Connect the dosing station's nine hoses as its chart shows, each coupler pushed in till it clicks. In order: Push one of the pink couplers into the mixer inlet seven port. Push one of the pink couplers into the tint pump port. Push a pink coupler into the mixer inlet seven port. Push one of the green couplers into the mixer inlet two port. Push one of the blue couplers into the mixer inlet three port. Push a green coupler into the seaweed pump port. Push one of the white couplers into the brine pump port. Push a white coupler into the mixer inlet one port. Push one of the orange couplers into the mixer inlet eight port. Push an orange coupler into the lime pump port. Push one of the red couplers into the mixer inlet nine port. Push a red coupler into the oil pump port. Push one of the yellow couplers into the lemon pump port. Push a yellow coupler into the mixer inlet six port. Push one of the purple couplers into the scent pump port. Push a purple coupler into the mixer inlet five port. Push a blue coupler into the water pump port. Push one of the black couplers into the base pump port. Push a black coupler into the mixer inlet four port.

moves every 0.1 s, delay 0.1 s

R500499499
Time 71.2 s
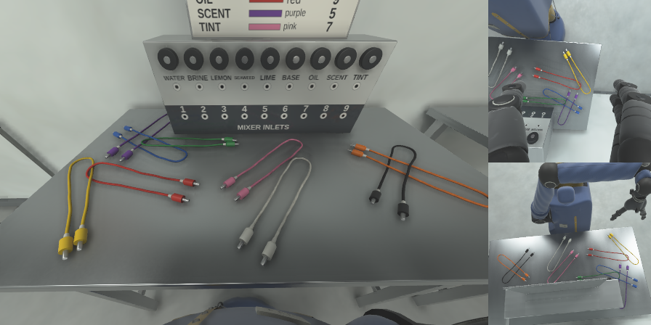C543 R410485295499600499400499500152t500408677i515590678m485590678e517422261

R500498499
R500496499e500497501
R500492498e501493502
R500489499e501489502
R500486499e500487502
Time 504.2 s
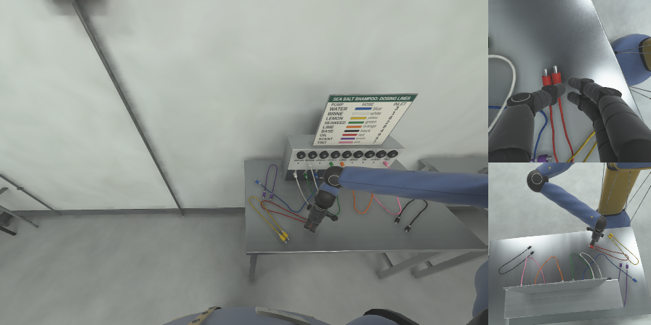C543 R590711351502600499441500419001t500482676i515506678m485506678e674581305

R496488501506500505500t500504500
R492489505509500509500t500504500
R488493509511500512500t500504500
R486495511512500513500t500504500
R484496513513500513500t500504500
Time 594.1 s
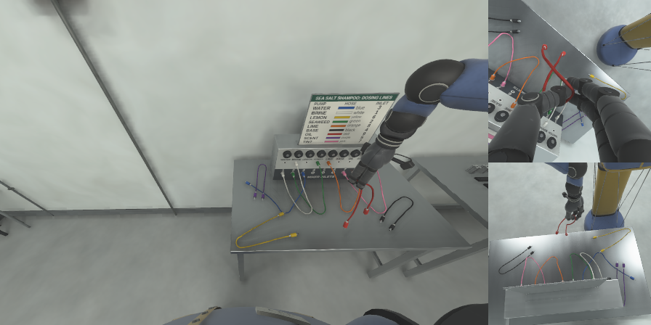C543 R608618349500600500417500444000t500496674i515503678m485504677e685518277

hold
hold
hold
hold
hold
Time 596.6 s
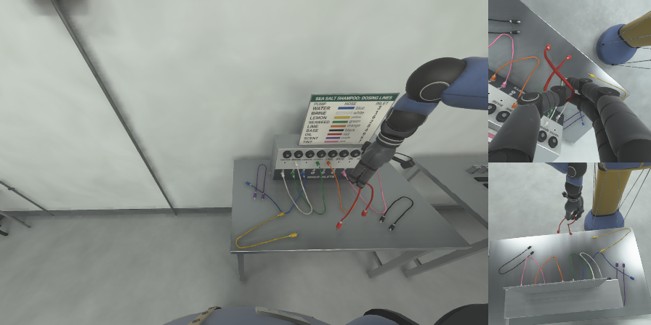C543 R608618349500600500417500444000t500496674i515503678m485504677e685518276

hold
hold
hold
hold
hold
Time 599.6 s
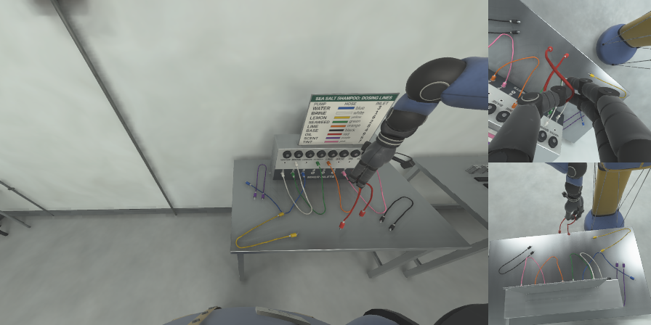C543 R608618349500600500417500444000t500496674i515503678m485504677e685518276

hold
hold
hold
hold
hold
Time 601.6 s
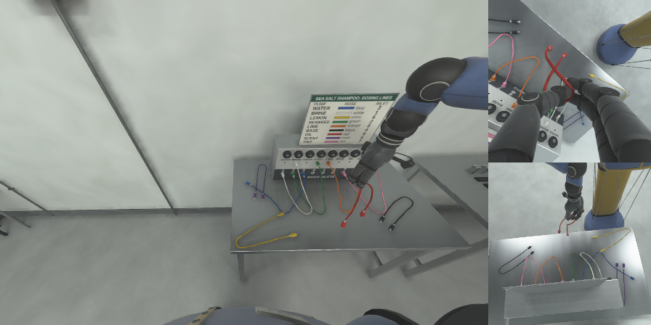C543 R608618349500600500417500444000t500496674i515503678m485504677e685518276

hold
hold
hold
hold
hold
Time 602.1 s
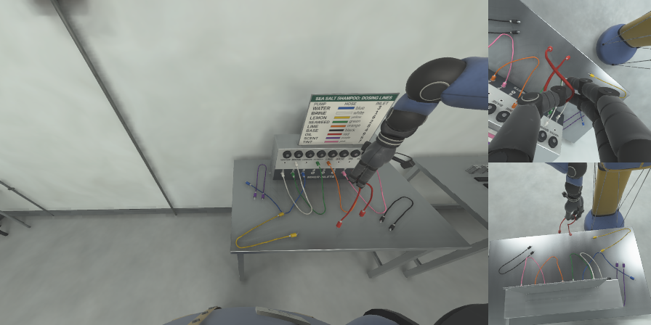C543 R608618349500600500417500444000t500496674i515503678m485504677e685518276

hold
hold
hold
hold
hold
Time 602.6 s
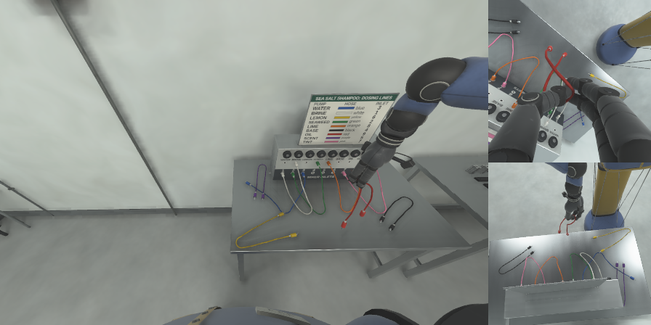C543 R608618349500600500417500444000t500496674i515503678m485504677e685518276

hold
hold
hold
hold
hold
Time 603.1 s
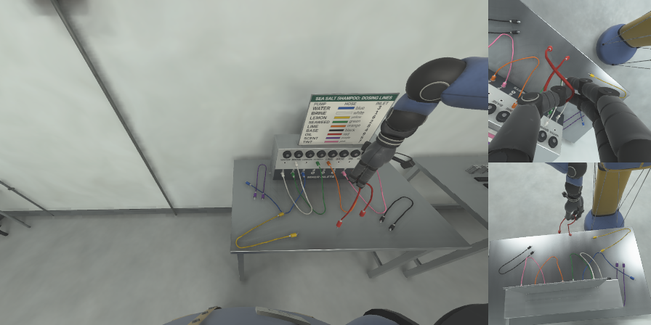C543 R608618349500600500417500444000t500496674i515503678m485504677e685518276

hold
hold
hold
hold
hold
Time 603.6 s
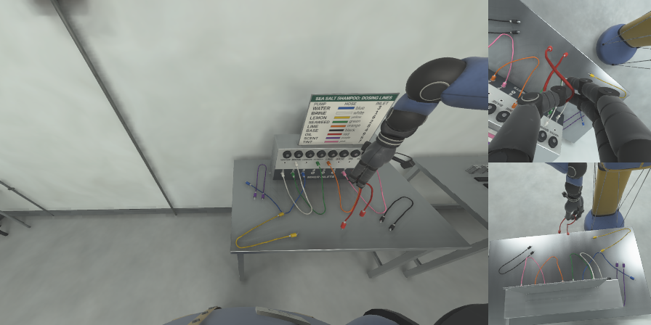C543 R608618349500600500417500444000t500496674i515503678m485504677e685518276

hold
hold
hold
hold
hold
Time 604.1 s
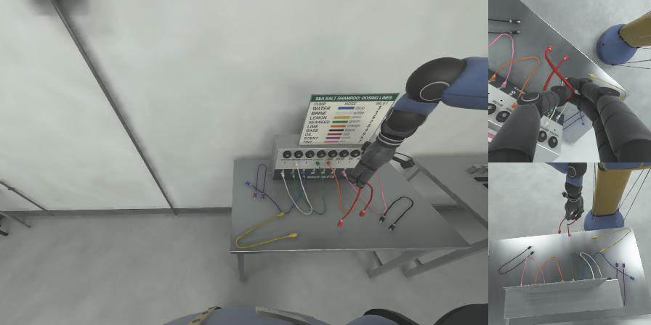C543 R608618349500600500417500444000t500496674i515503678m485504677e685518276

hold
hold
hold
hold
hold
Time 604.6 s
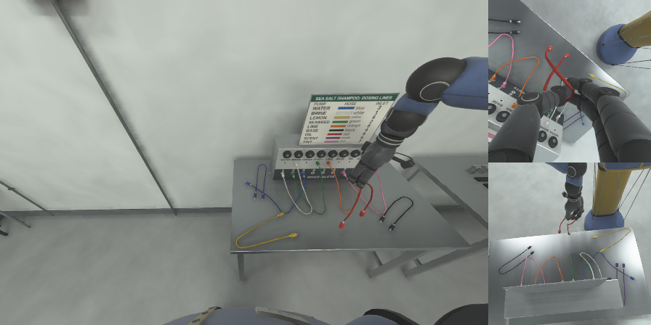C543 R608618349500600500417500444000t500496674i515503678m485504677e685518276

hold
hold
hold
hold
hold
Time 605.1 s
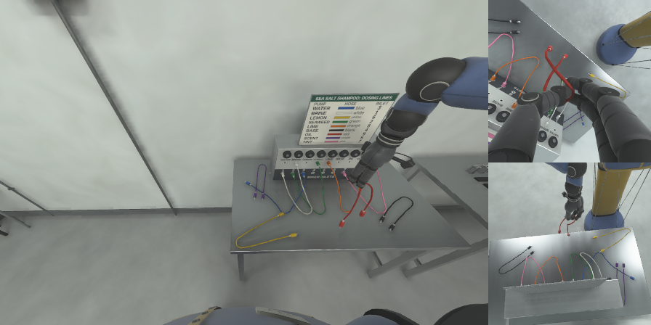C543 R608618349500600500417500444000t500496674i515503678m485504677e685518276

hold
hold
hold
hold
hold
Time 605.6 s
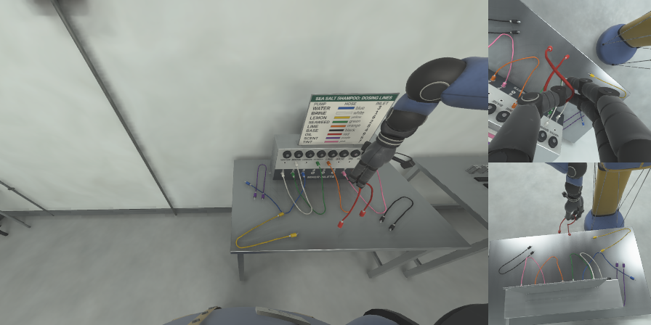C543 R608618349500600500417500444000t500496674i515503678m485504677e685518276

hold
hold
hold
hold
hold
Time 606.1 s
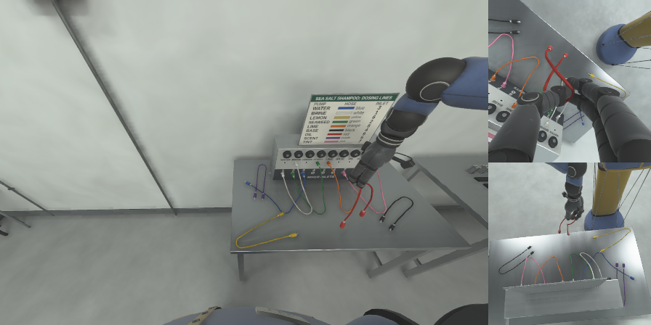C543 R608618349500600500417500444000t500496674i515503678m485504677e685518276

hold
hold
hold
hold
hold
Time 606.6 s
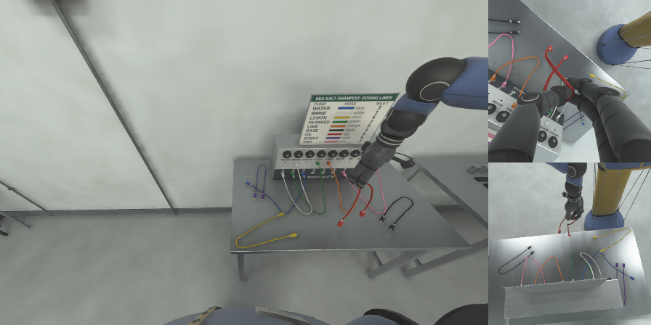C543 R608618349500600500417500444000t500496674i515503678m485504677e685518276

hold
hold
hold
hold
hold
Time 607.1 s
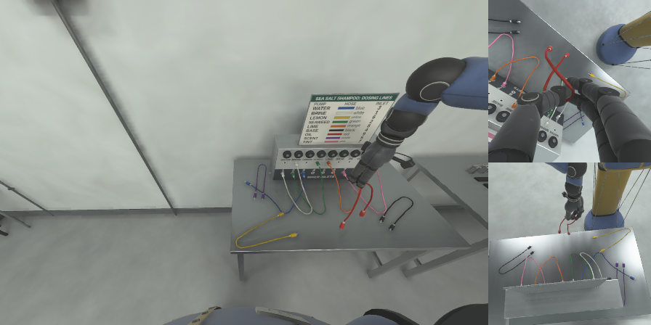C543 R608618349500600500417500444000t500496674i515503678m485504677e685518276

hold
hold
hold
hold
R497501501500504500500
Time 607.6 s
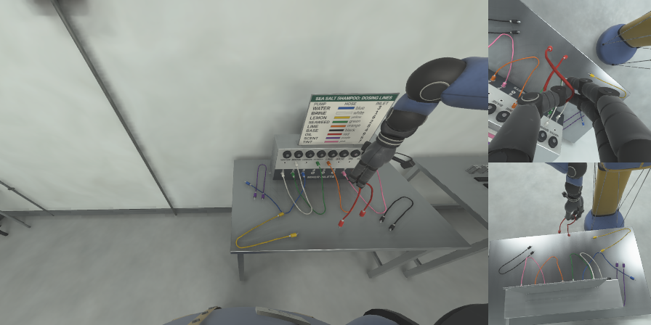C543 R608618349500600500417500444000t500496674i515503678m485504677e685518276

R495503504500509500500
R494505508500514499500
R493507510500517500500
R492508511501518500500
R492508510501518500500e495498510
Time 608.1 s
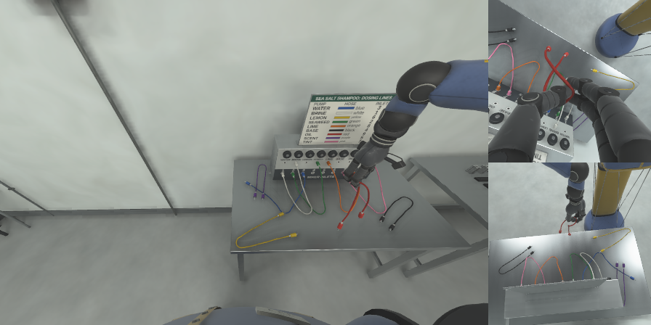C543 R607621353500600499408500461000t500496674i515503678m485504677e683517281

R492507510501518500500
R492507511501519500500
R493508511500519500500
R493508510500518500500
R493508511501518500500
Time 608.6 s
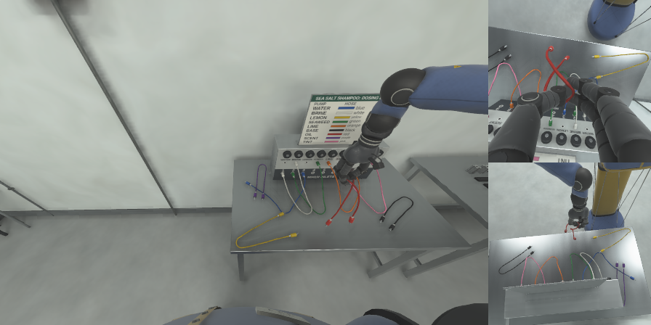C543 R603626359500600499400500496000t500496674i515503678m485504677e680515289

R493509510501518500500e495501510
R492509510501518500500
R492509511501518500500
R493510510501518500500
R494512510500518500500
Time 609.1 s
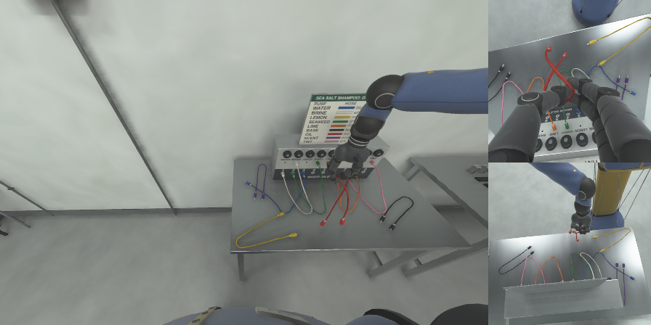C543 R600631366500600500405500530000t500497674i515503678m485504677e676515297

R495512509500517500500e496506511
R495513508501515500500e498506508
R496514505501511500500e499507506
R499515503501508500500e500508504
R502514501501505500500
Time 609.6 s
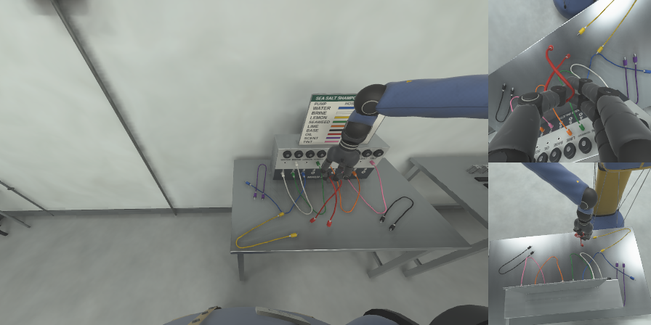C543 R598640371500600499417501556000t500497674i515503678m485504677e673517303

R504514499500503500500
R507515497
R509514497500501500500
R510513496
R511513496501501500500
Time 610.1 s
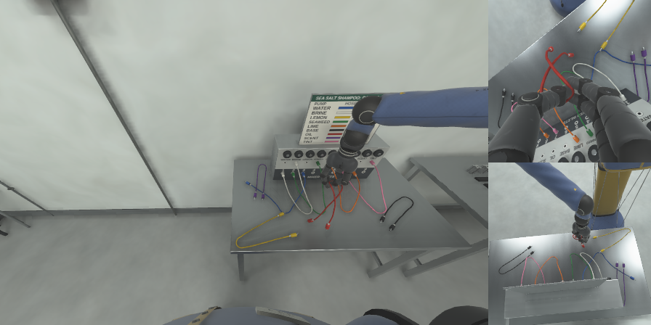C543 R602649371500600499421501561000t500497674i515503678m485504677e675523303

R513514495e511517488
R515513495e513522486
R516514495e512522487
R517514495e510514487
R517515494500500500500e509513487
